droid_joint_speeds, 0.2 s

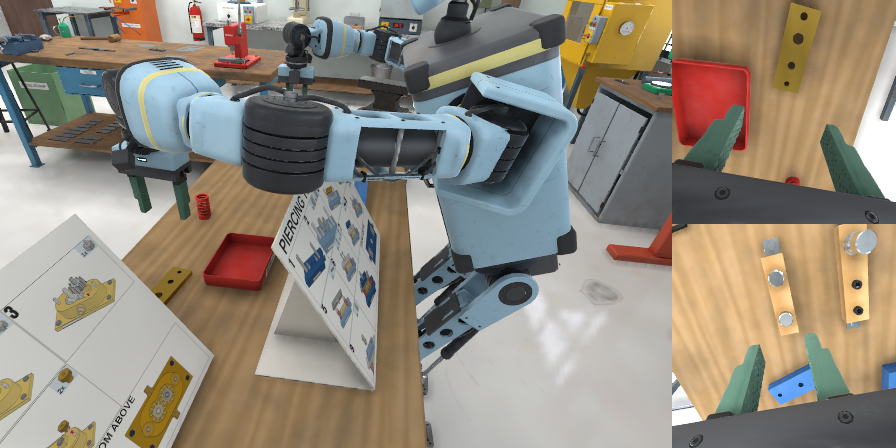R joints 119 64 -89 99 -87 96 -55, 495 -386 1011, 1 0 -100, -100 -1 -1, 37. L joints 125 40 -101 75 -81 89 -62, 595 294 1008, 0 1 -100, 99 -11 0, 70. Torso joints 434. Base. Camera 227 832 1380, 8 -83 -56, -99 -13 5

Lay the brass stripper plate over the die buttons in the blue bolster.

[0.00, 0.00, 0.00, 0.00, 0.00, 0.00, 0.00, 0.66, -0.02, 0.07, 0.03, -0.25, 0.01, 0.05, -0.35, 0.36, 0.000, 0.000, 0.000, 0.00]
